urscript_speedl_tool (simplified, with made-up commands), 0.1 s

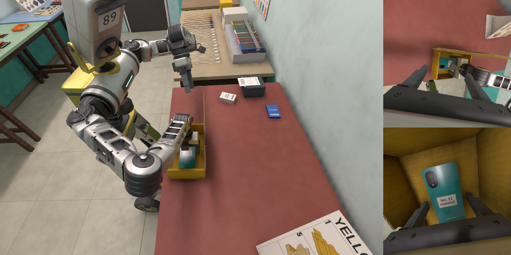R -67 709 448, 0 100 0, 100 0 -3, 89. L -40 477 616, 18 86 -49, -12 -47 -87, 90. Base. Camera 731, -5 77 64, 100 7 0

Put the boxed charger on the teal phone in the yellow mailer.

right: speedl(in_tool([0.005, 0.006, -0.186, 0.00, 0.00, 0.00]), a=5)
right: rq_move(48)
left: speedl(in_tool([0.042, -0.193, 0.060, 0.29, -0.24, 0.22]), a=5)
left: rq_move(47)
set_base([0.000, 0.000, 0.00])
